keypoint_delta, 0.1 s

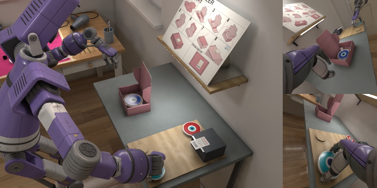R 49 1065 696, -4 100 2, 28 -1 96, 87, tips 15 -6 124, 21 96 125, 4 97 125, -13 94 121. L -166 940 1297, 19 98 -10, -87 21 45, 14, tips 15 -26 124, 15 -67 125, 7 -43 75, -10 -40 66. Base. Camera 1891, 0 66 75, 100 0 0

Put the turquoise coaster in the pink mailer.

R500485500504500514496500486t500517502i500491501m500496500r500498500 L500500500504499498496501502t500500500i500500500m500500499r500500500 B500500500
